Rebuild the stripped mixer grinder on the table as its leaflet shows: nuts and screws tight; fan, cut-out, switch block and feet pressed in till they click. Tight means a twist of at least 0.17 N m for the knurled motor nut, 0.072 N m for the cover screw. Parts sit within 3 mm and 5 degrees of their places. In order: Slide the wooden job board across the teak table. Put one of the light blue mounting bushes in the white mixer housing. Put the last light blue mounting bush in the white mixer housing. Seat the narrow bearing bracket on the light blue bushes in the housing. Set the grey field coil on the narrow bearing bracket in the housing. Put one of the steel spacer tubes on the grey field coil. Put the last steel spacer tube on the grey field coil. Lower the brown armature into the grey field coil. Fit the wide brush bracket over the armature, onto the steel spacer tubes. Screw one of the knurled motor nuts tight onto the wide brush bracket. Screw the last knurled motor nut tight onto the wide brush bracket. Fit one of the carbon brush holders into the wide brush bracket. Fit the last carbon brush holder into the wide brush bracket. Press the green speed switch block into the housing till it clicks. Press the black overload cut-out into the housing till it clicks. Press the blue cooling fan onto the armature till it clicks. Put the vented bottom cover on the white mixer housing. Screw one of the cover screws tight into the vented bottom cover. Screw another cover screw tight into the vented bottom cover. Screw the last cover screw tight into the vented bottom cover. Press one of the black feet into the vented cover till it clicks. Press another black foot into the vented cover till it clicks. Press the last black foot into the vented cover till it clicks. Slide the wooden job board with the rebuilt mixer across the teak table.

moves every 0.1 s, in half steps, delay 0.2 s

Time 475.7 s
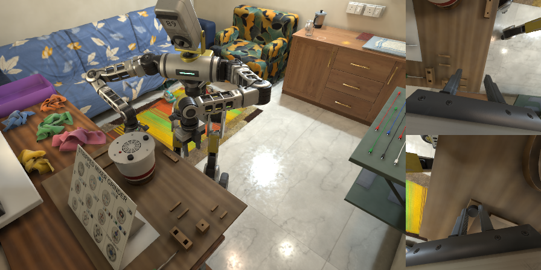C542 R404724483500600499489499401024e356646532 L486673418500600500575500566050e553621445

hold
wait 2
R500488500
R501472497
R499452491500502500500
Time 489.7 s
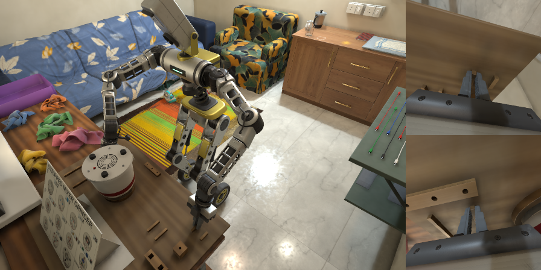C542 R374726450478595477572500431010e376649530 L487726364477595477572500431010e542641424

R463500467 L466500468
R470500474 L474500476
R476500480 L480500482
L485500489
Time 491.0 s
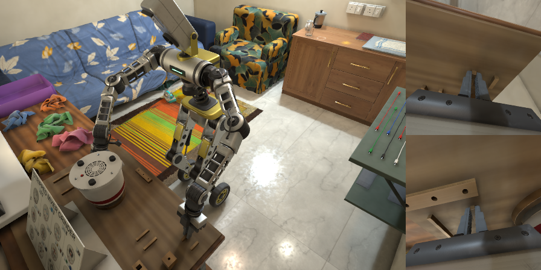C542 R366726442478595476572500431010e382651523 L479726356477595477572500431010e530645421

hold
hold
R500500500500500500513 L500500500500500500513
hold
hold
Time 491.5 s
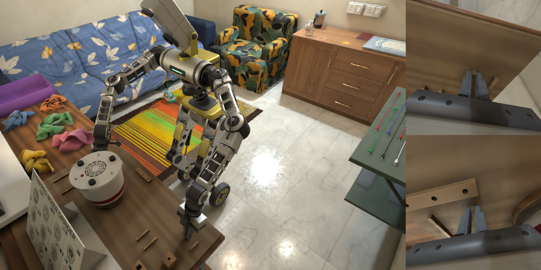C542 R366726442478595476572500431010e382651524 L479726356477595477572500431010e530645422

hold
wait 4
R494476495497500502500 L497476495497500502500
R491452497497500502509 L494450495498500501512
R502446518503500498500 L501440512504500495500
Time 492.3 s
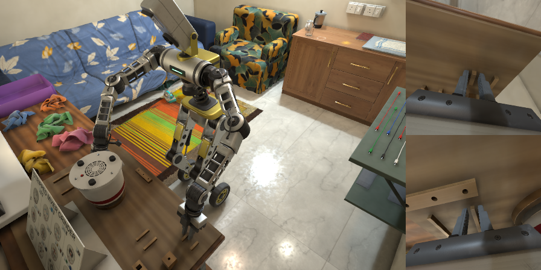C542 R366726442478595476572500431023e382651524 L479726356477595477572500431023e530645422

R517456546509500492514 L512444535513500487530
R530456569515500487500 L521438551519500482500
R535448583518500483513 L525428558521500478512
R538444588519500482500 L524434556521500478500
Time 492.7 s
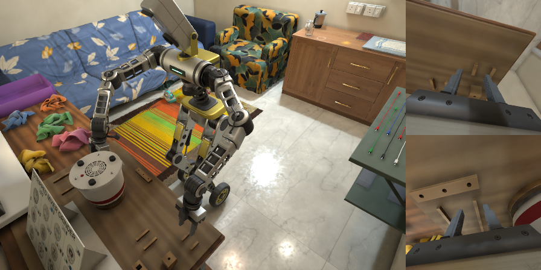C542 R366716446479595478572500431045e377645528 L480715358481596480572500431053e534639422

R538444588518500483508 L520446547519500482505
R535452576516500484500 L514460534515500487500
R529460563515500487504 L510472525510500490500
R520472547512500489500 L505486514
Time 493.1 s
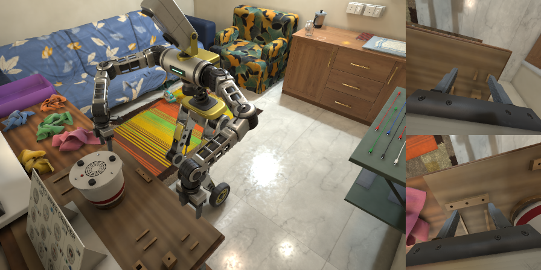C542 R374705464490599490572500431066e369638540 L484702370495600493572499431070e538633423

R514482531507500493500
R507490517505500497500
hold
R500500500
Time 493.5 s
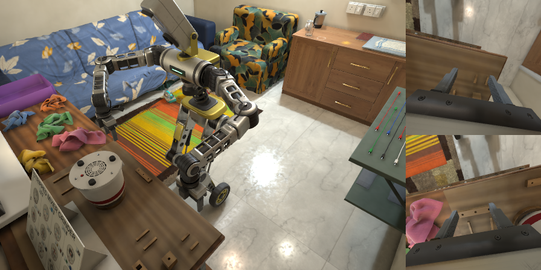C542 R379698474498600497572500431070e366635546 L486698373499600498572499431070e538631423

hold
hold
hold
hold
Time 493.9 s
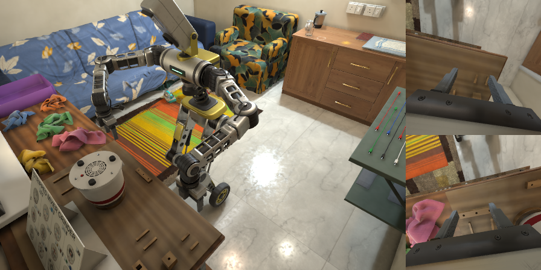C542 R379698475498600499572500431070e366635546 L486698373499600498572499431070e538631423

hold
hold
hold
hold
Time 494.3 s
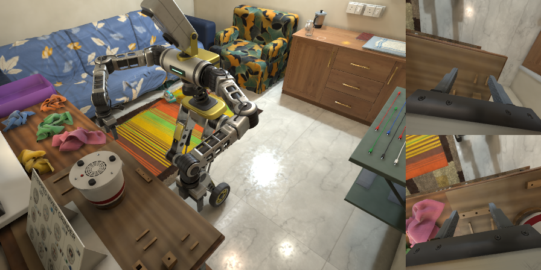C542 R379698475498600499572500431070e366635546 L486698373499600498572499431070e538631423

hold
hold
hold
hold
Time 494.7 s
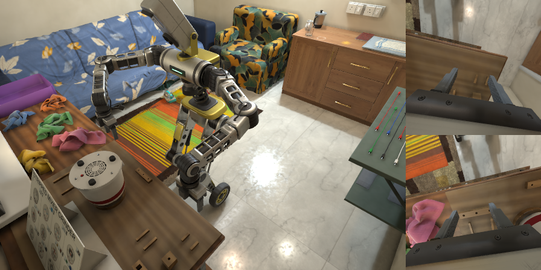C542 R379698475498600499572500431070e366635546 L486698373499600498572499431070e538631423

done
